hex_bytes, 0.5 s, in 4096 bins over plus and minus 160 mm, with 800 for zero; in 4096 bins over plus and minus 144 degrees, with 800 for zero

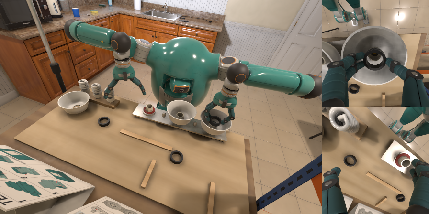R -123 436 574, 1 100 0, 94 -1 34, 126, tips 0 -87 138, 12 86 139, -12 86 139. L 296 475 489, 1 100 1, 90 -1 -43, 45, tips 0 31 145, 12 -31 146, -12 -31 146. Base. Camera 1462, 6 65 75, 100 -9 0

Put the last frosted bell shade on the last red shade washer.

AE91EE7D47FE7FB8520008008008008008008008008008007FF802818800800800C20800800800800800800800800800800800800
